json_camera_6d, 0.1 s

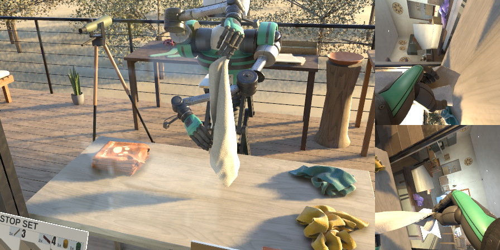R 142 -254 1290, -43 90 9, 27 22 -94, 0, tips 14 41 125, 22 53 127, 5 42 122, -12 47 122, -28 49 110. L 82 80 1509, 74 65 17, 6 -32 95, 59, tips 15 -10 124, 21 -84 125, 4 -84 125, -12 -85 122, -27 -87 109. Base. Camera 1733, -4 -89 -45
{"right": {"position": [0.142, -0.254, 1.290], "rotation": [0.863, 0.377, 0.336, 0.268, 0.223, -0.937], "gripper": 0.000, "thumb": [0.014, 0.041, 0.125], "index": [0.022, 0.053, 0.127], "middle": [0.005, 0.042, 0.122], "ring": [-0.012, 0.047, 0.122], "little": [-0.028, 0.049, 0.110]}, "left": {"position": [0.082, 0.080, 1.509], "rotation": [-0.672, 0.688, 0.273, 0.059, -0.318, 0.946], "gripper": 0.059, "thumb": [0.015, -0.010, 0.124], "index": [0.021, -0.084, 0.125], "middle": [0.004, -0.084, 0.125], "ring": [-0.012, -0.085, 0.122], "little": [-0.027, -0.087, 0.109]}, "base": [0.000, 0.000, 0.000]}

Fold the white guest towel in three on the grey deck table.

{"right": {"position": [0.142, -0.254, 1.290], "rotation": [0.863, 0.377, 0.336, 0.267, 0.223, -0.937], "gripper": 0.000, "thumb": [0.021, 0.082, 0.101], "index": [0.018, 0.026, 0.113], "middle": [0.005, 0.037, 0.119], "ring": [-0.012, 0.047, 0.122], "little": [-0.028, 0.050, 0.110]}, "left": {"position": [0.094, 0.087, 1.515], "rotation": [-0.671, 0.689, 0.274, 0.057, -0.320, 0.946], "gripper": 0.060, "thumb": [0.015, -0.009, 0.124], "index": [0.021, -0.084, 0.125], "middle": [0.004, -0.084, 0.125], "ring": [-0.012, -0.085, 0.122], "little": [-0.027, -0.086, 0.109]}, "base": [0.000, 0.000, 0.000]}
